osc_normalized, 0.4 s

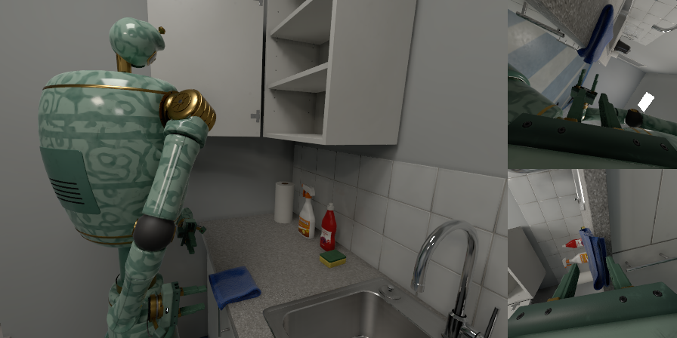R 31 -252 22, 78 -61 -13, -12 5 -99, 50. L 180 -97 81, -61 -75 -26, -1 -32 95, 26. Camera -492 -658 562, 90 40 -18, 41 -91 2

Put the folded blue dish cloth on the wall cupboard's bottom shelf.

[0.018, -0.021, -0.079, 0.030, -0.035, -0.001, 0.09, 0.000, 0.000, 0.000, 0.000, 0.000, 0.000, 0.53]
